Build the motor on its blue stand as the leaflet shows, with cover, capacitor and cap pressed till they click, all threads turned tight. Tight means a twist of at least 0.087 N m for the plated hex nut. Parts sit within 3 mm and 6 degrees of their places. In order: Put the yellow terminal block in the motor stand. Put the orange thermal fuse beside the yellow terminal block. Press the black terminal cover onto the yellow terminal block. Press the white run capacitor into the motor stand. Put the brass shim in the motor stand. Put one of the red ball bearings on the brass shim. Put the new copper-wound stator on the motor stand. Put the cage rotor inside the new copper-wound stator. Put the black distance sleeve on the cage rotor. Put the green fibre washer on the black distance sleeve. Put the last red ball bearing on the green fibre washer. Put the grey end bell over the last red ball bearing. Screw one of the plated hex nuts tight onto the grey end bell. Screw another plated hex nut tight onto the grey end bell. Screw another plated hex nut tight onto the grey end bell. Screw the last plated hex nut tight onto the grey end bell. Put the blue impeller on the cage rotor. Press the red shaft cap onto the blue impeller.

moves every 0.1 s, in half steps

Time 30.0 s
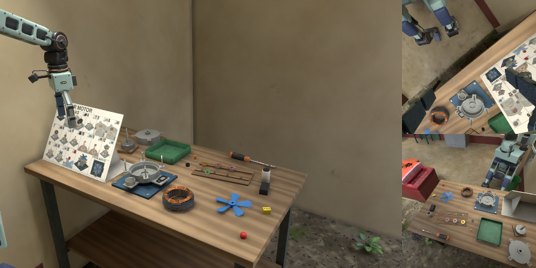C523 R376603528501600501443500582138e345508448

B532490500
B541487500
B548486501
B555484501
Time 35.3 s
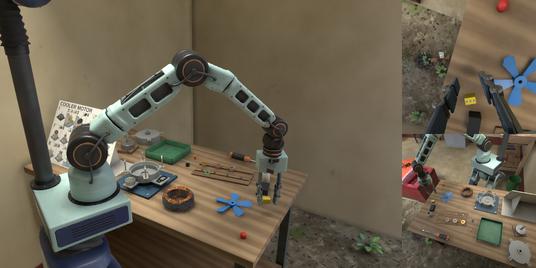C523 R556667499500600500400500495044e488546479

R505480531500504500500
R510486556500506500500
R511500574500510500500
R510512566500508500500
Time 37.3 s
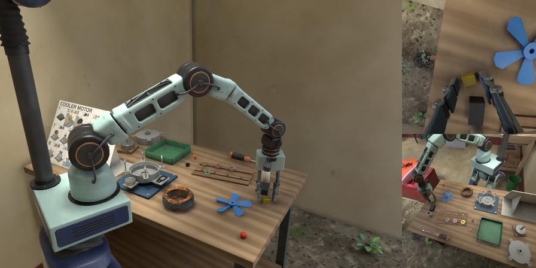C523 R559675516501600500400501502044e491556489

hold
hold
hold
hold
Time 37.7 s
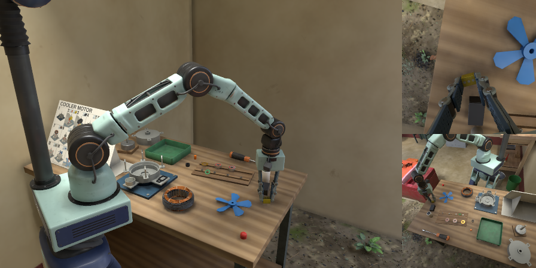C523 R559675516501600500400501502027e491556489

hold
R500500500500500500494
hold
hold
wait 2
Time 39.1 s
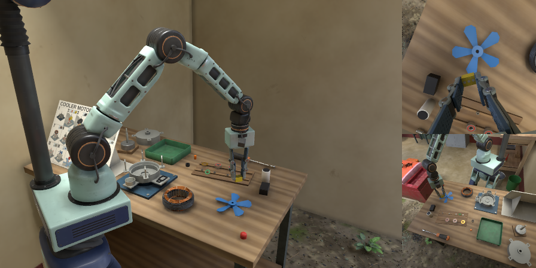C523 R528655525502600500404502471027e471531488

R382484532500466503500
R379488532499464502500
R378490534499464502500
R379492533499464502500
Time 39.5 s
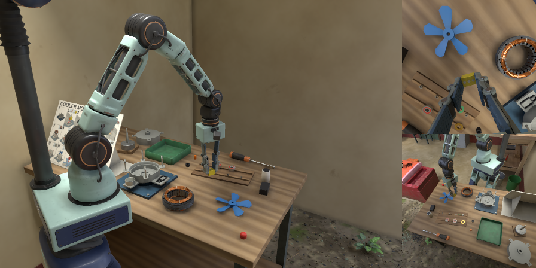C523 R502652532502600500415502447027e457522488

R379496532499464502500
R380500531499464502500
R380504531500464503500
R382506532500466503500
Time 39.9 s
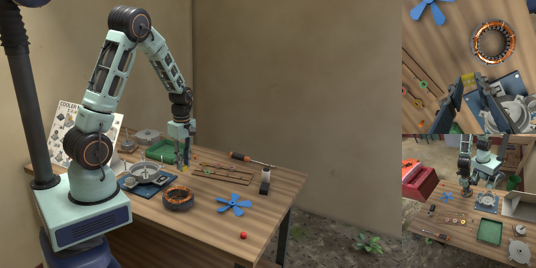C523 R475652539501600500433501425027e447517488

R385512532499466502500
R392520529499468502500
R431534518502480501500
R475544507502492501500
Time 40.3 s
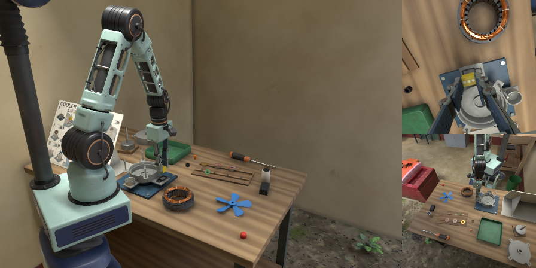C523 R456657545502600500448501414027e441517493

R497532500
hold
R501500498
hold
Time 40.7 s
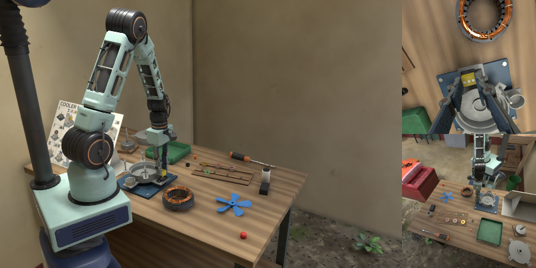C523 R456661544501600501449501414027e443519496

hold
R502504501
R502508501500502500500
R500512500
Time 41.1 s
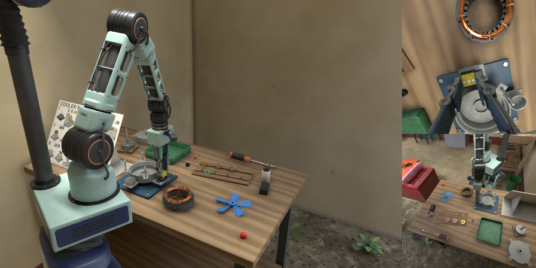C523 R456662545501600501448501415027e443520496

R500512500
R500512500
R499510502
R499510502
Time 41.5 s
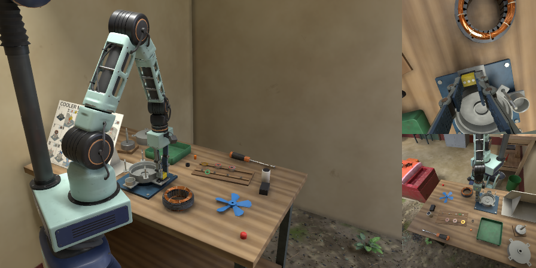C523 R456664545501600500448501415027e444521498

R500500500
hold
hold
hold
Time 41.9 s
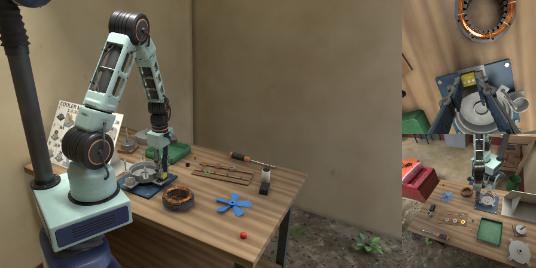C523 R456664545501600501448501415027e444521498

hold
hold
R499498502
R499496502
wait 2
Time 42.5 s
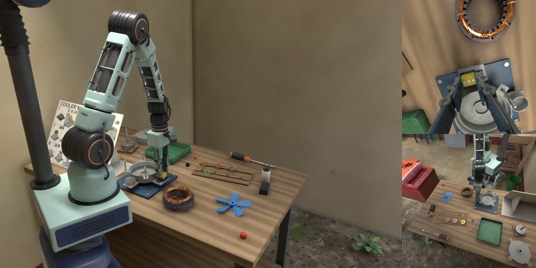C523 R456664545501600501448501415027e444520498

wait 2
R498502499
R498504499
R500508500
R500510500
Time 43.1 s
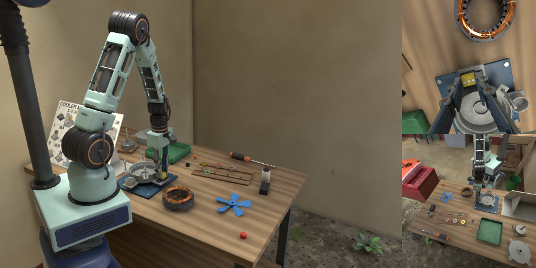C523 R456664545501600501448501414027e444521498

R500500500
hold
hold
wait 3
R500498500
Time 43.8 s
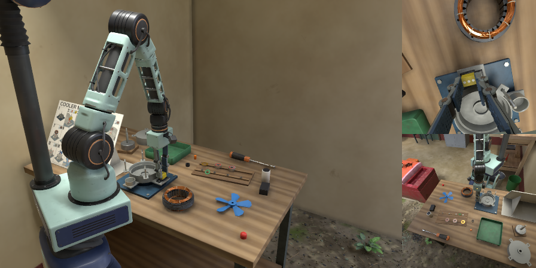C523 R456664545501600501448501415027e444521498

R500496500
hold
hold
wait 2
R503500500
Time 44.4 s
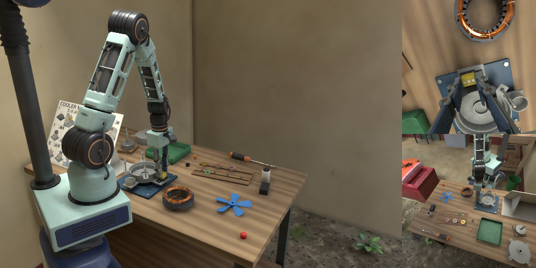C523 R456664545501600501448501415027e444520498

R503504500502500501500
R503508500
R500512500
R500514500
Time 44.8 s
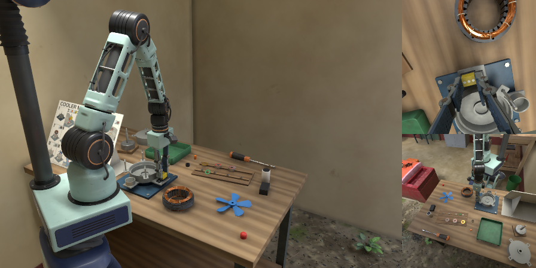C523 R456664545501600501448501415027e444521498

R500500500
hold
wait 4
R500502500
R500504500
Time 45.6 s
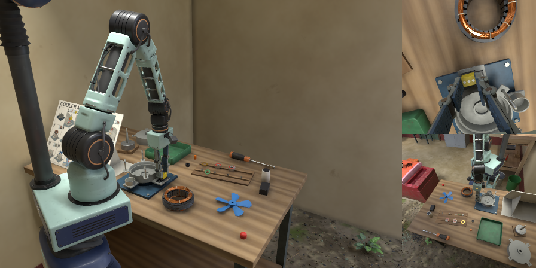C523 R456664545500600501448501415027e444521498

R500506500
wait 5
R500506503
R502506501
R501506498
hold
hold
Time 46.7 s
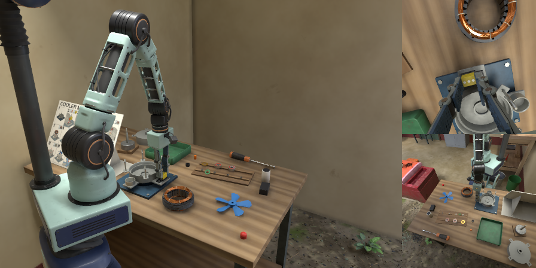C523 R456664545500600501448501415027e444521498

R500506497
R498506496
R497506498
R497506500
hold
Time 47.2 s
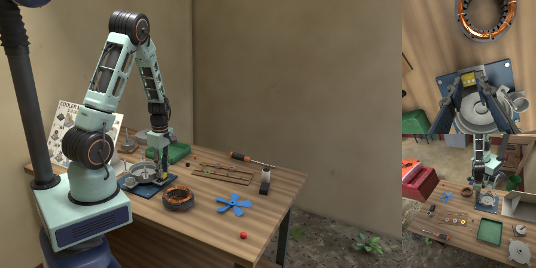C523 R456664545501600501448501415027e444521498

R496506499
R496506502
R499506504
R502502501
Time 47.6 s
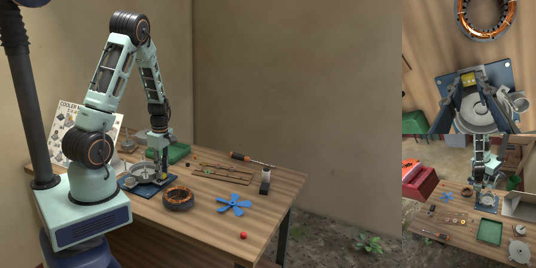C523 R456665545501600501448501415027e444521498

R500502500500500500500
R500504500
R500506500
R500506500
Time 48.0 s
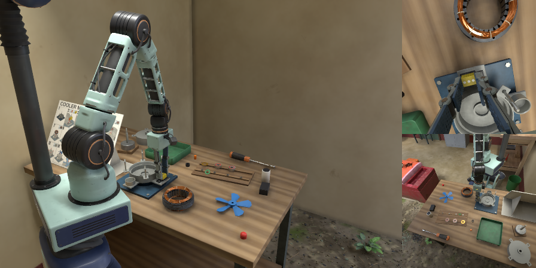C523 R456666545501600501448501415027e445521499

R500506500
R500508500
R500510500
hold
R500508500
R501506498499500502500
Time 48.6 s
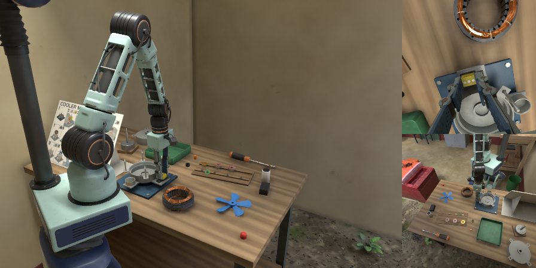C523 R456666545500600501448501415027e445521499

hold
R500500500500500500500
hold
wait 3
R500500500500500500510
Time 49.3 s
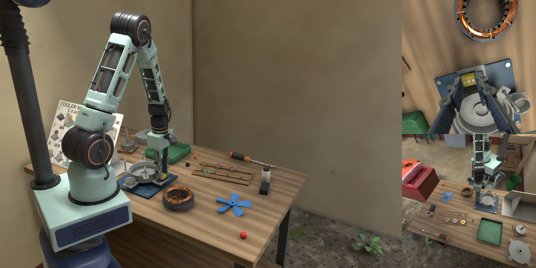C523 R456666545500600501448501415027e445521499

R500500500500500500509
hold
hold
hold
hold
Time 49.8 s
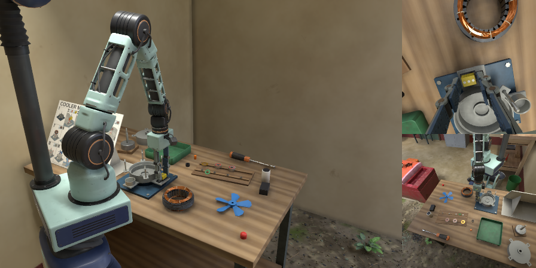C523 R456666545500600501448501415036e445521499

R500476500
R500450503
R506422512500506500500
R516410526500516500492
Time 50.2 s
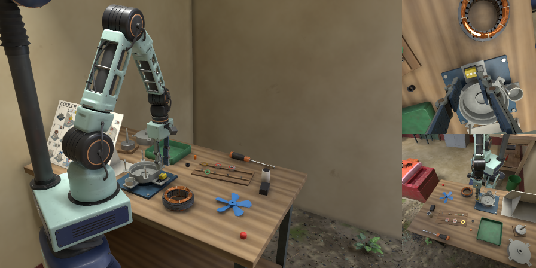C523 R457653547501600501445501416036e441517492

R530434558499536502500
R546468588499554502500
R554500607499562502500
R554516607500564500500
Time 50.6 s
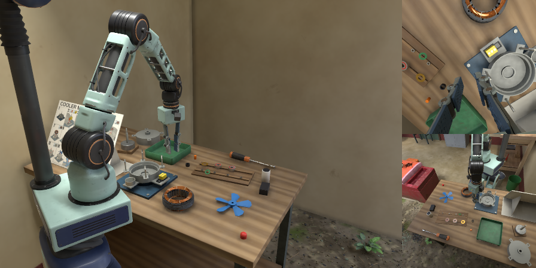C523 R467647566500600501417500444028e444521498

R554528601501564498500
R552536603501562498500
R552544600501562498500
R551548597501560498500
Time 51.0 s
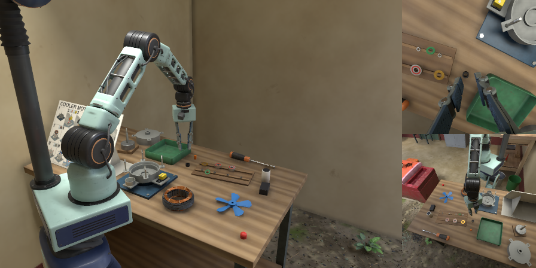C523 R478655587500600500401500488028e449536517

R550552596501558498500
R547554589501554498500
R533548567503540500500
R522536542504526498500
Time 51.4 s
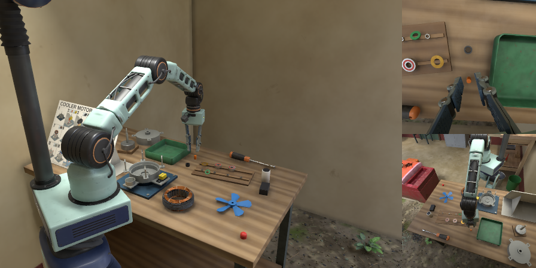C523 R487665604499600500403500523028e452558531

R512520521
R504508505501504498500
hold
R500500500
hold
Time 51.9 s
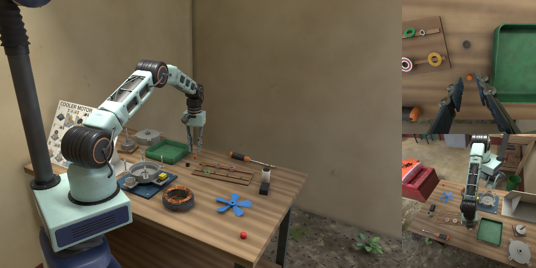C523 R488667606500600500404500527028e453562533

R500502500
R502512501
R502524501
R502532501
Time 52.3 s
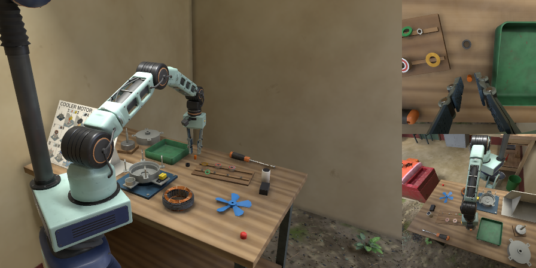C523 R488670606500600500404500527028e453564534

R500528500
R500522500
R500516500
R500508500
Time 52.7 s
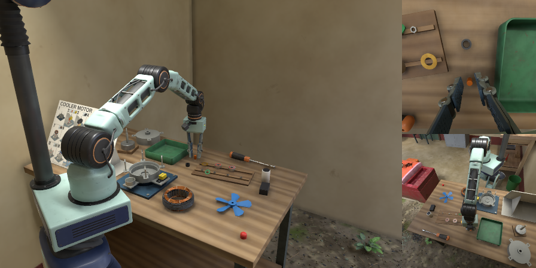C523 R488675606500600500404500527028e454566535

R500502500
hold
R500500500502500501480
hold
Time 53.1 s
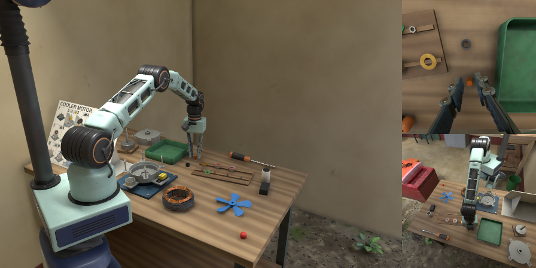C523 R488675606500600501404500527026e454566534

R500500500500500500500
hold
hold
hold
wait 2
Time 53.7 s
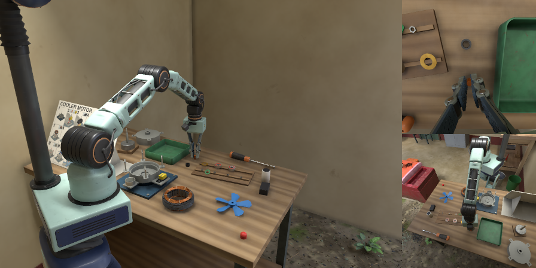C523 R488675606500600501404500527011e454566534

R501480498
R497456493
R485434472500504500500
R471426448500506500500
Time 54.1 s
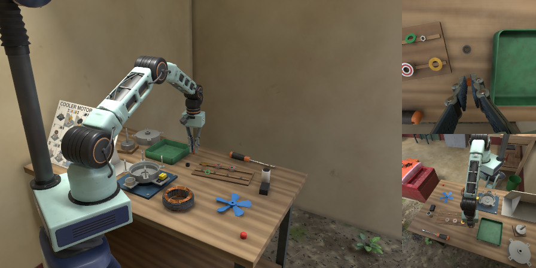C523 R486664602500600501404500528011e452558531

R462428429500508500500
R455438415500510500500
R452450408497510500500
R450456404497510500500
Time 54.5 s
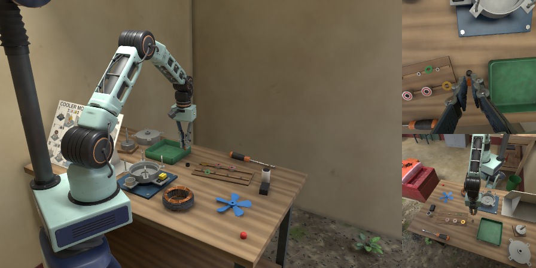C523 R476651583501600502406500535011e445535518

R450464404499512502500
R449470403499512502500
R448478400497512500500
R446486399497512500500
